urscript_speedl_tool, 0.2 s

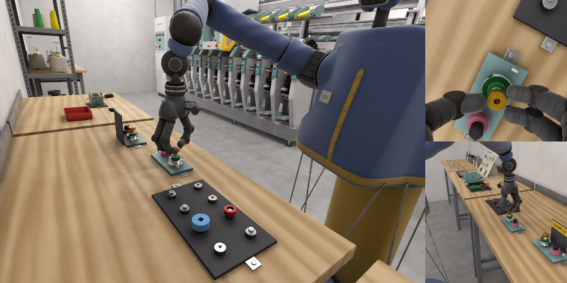R -106 298 697, 0 100 1, -53 0 -85, 24, tips 0 -25 159, 15 22 160, -15 21 161. Camera 365, 2 36 93, 100 -5 0

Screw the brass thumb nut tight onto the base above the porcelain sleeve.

speedl(in_tool([-0.001, -0.001, 0.000, 0.03, 0.02, -1.83]), a=5)
rq_move(212)
set_thumb([0.000, 0.000, 0.000])
set_index([0.000, 0.000, 0.000])
set_middle([0.000, 0.007, 0.000])
